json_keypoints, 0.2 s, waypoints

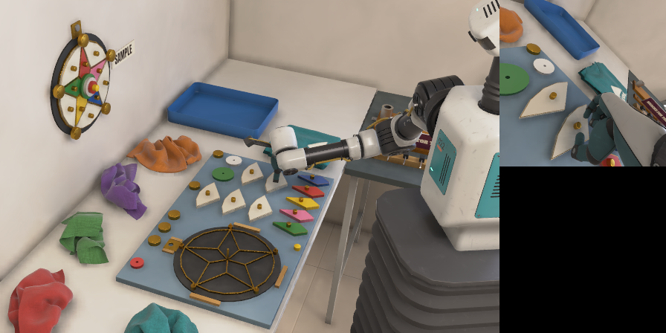R 275 -599 847, 0 0 -100, -27 -96 0, 17, tips 17 23 107, 17 68 107, 6 44 75, -10 40 66, -21 39 60. Base. Camera 621 958 1938, -14 -82 -55, -99 13 5
{"arm": {"points": [274.8, -599.5, 966.6, 279.7, -581.1, 846.6, 269.7, -617.1, 846.5], "thumb": [16.9, 23.4, 106.5], "index": [17.2, 67.8, 107.5], "middle": [6.1, 43.6, 74.5], "ring": [-9.8, 40.5, 66.2], "little": [-21.4, 38.8, 59.7]}, "base": [0.0, 0.0, 0.000]}

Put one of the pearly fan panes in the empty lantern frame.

{"arm": {"points": [274.8, -602.0, 957.0, 279.0, -585.3, 837.0, 270.4, -617.6, 836.9], "thumb": [16.9, 26.4, 105.5], "index": [17.1, 64.9, 106.5], "middle": [6.1, 43.6, 73.5], "ring": [-9.8, 40.5, 65.2], "little": [-21.5, 39.2, 59.4]}, "base": [-0.1, -0.1, 0.000]}
